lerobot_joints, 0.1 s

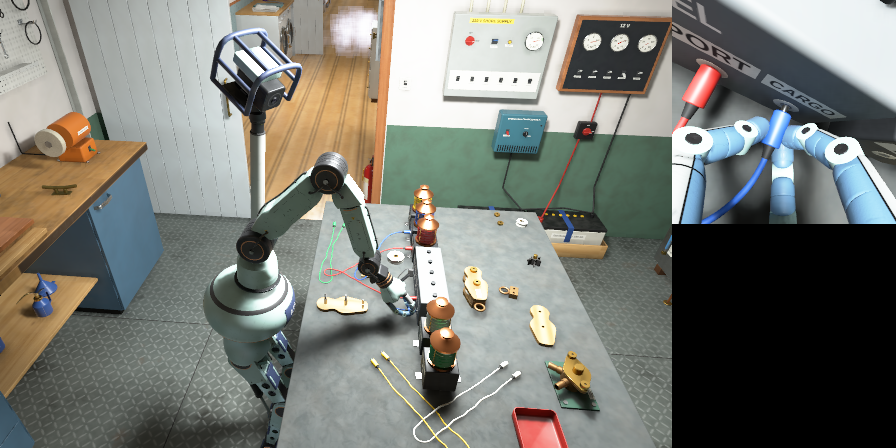R joints 5 30 128 2 -20 84, 523 -50 43, 61 -7 -79, -4 -100 6, 5, tips 0 -21 146, 4 3 146, -5 2 146. Torso joints 309. Base. Camera 352 -1206 1196, -7 82 -57, 100 9 1
{"j1.pos": 4.8, "j2.pos": 30.2, "j3.pos": 127.5, "j4.pos": 2.2, "j5.pos": -20.5, "j6.pos": 84.1, "grip.pos": 3, "thumb_x.pos": 0.0, "thumb_y.pos": -21.1, "thumb_z.pos": 145.5, "index_x.pos": 3.8, "index_y.pos": 2.5, "index_z.pos": 145.7, "middle_x.pos": -5.4, "middle_y.pos": 1.7, "middle_z.pos": 146.3, "t1.pos": 309.3, "forward.pos": 0.0, "left.pos": 0.0, "turn_left.pos": 0.0}

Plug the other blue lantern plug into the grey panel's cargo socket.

{"j1.pos": 4.7, "j2.pos": 30.7, "j3.pos": 126.1, "j4.pos": 2.7, "j5.pos": -19.8, "j6.pos": 83.7, "grip.pos": 31, "thumb_x.pos": 0.0, "thumb_y.pos": 12.5, "thumb_z.pos": 123.8, "index_x.pos": -33.8, "index_y.pos": -19.6, "index_z.pos": 102.0, "middle_x.pos": 33.7, "middle_y.pos": -19.3, "middle_z.pos": 101.4, "t1.pos": 309.4, "forward.pos": 0.2, "left.pos": 0.0, "turn_left.pos": 0.0}
